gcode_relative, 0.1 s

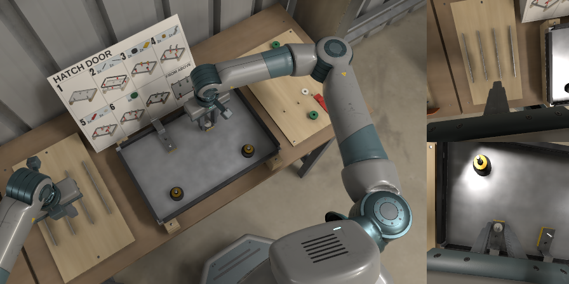R 579 -102 64, 0 0 -100, 0 100 0, 35. L 519 371 136, 0 0 -100, 0 -100 0, 0. Base. Camera 139 155 1169, 31 -20 -93, -53 -85 0

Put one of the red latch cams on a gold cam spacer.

T1 G91 G1 X1.4 Y-4.2 Z14.1
T2 G91 G1 X0.0 Y0.0 Z0.0 A0.0 B0.0 C0.0 S0.1
